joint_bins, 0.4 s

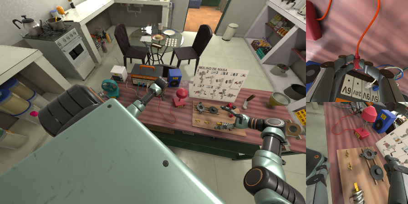R joints 43 2 41 52 -87 -28, 626 -80 146, 0 77 -64, 92 25 30, 126, tips 0 -75 146, 12 74 147, -12 74 147. L joints 10 14 92 0 -88 -31, 523 372 81, 23 23 -95, -85 52 -8, 9, tips 0 12 145, 12 -14 146, -12 -13 147. Torso joints 803. Base. Camera 106 49 772, 40 38 -83, 68 -73 0

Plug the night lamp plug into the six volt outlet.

128 128 128 128 128 128 255 128 128 128 128 128 128 128 128 128 147 149 98 158 134 64 0 128 128 128 128 128 128 128 128 128 128 128 128 128
